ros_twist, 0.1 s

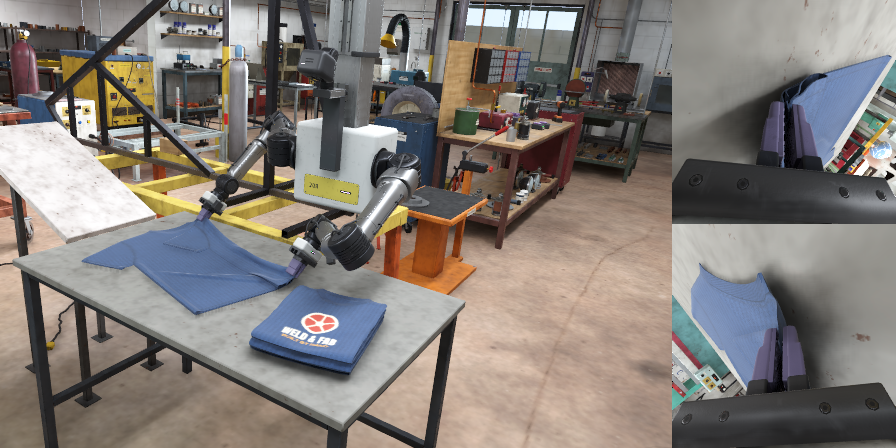R 50 -602 39, 62 -23 -75, -70 26 -66, 4. L 261 -24 40, 61 -22 -76, 71 -26 65, 6. Base. Camera 1614 827 762, -84 -44 -32, -48 87 7

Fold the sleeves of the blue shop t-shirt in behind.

right_twist: {linear: {x: -0.021, y: 0.010, z: -0.035}, angular: {x: 0.01, y: 0.04, z: -0.01}}
right_gripper: {position: 0.001}
left_twist: {linear: {x: -0.024, y: 0.011, z: -0.035}, angular: {x: 0.00, y: 0.04, z: 0.00}}
left_gripper: {position: 0.007}
cmd_vel: {linear: {x: 0.000, y: 0.000}, angular: {z: 0.00}}
